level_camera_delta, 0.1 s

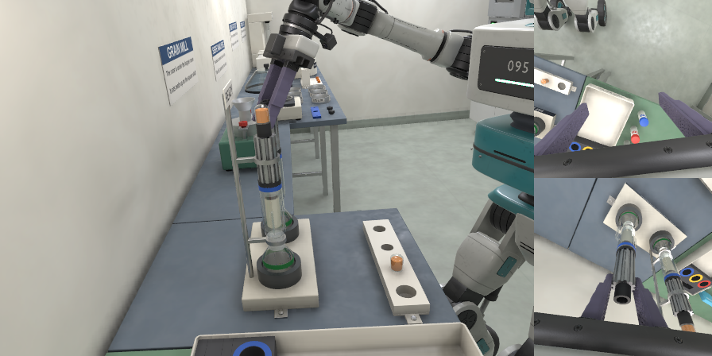R -28 204 777, -45 87 -21, 42 0 -91, 37. L 323 179 322, 0 100 0, 48 0 -88, 128. Base. Camera 1289, -4 39 92, 99 10 0

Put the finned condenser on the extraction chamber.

R499504501500500500495 L500500500
